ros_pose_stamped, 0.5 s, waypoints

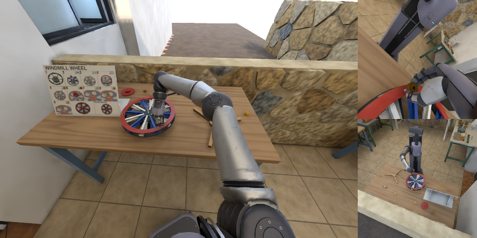R 521 -133 106, -1 0 -100, -80 60 1, 17, tips 12 23 104, 19 52 105, 5 53 105, -8 37 47. Base. Head -26 46. Camera 124 -36 539, 63 -30 -72, -43 -90 0
pose: {position: {x: 0.5212, y: -0.1333, z: 0.1059}, orientation: {x: 0.447, y: -0.895, z: -0.002, w: 0.002}}
gripper: {position: 0.0174}
thumb: {thumb_x: 0.0124, thumb_y: 0.0226, thumb_z: 0.1043}
index: {index_x: 0.0194, index_y: 0.0521, index_z: 0.1054}
middle: {middle_x: 0.0047, middle_y: 0.0531, middle_z: 0.1054}
ring: {ring_x: -0.0083, ring_y: 0.0365, ring_z: 0.0469}
base: {forward: 0.0000, left: 0.0000, turn_left: 0.000}
head: {pan: -0.448, tilt: 0.798}

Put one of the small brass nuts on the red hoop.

pose: {position: {x: 0.5204, y: -0.1341, z: 0.0922}, orientation: {x: 0.447, y: -0.895, z: -0.004, w: 0.004}}
gripper: {position: 0.0028}
thumb: {thumb_x: 0.0131, thumb_y: 0.0398, thumb_z: 0.0993}
index: {index_x: 0.0180, index_y: 0.0432, index_z: 0.1024}
middle: {middle_x: 0.0045, middle_y: 0.0437, middle_z: 0.1014}
ring: {ring_x: -0.0083, ring_y: 0.0366, ring_z: 0.0469}
base: {forward: -0.0001, left: -0.0001, turn_left: 0.000}
head: {pan: -0.447, tilt: 0.798}
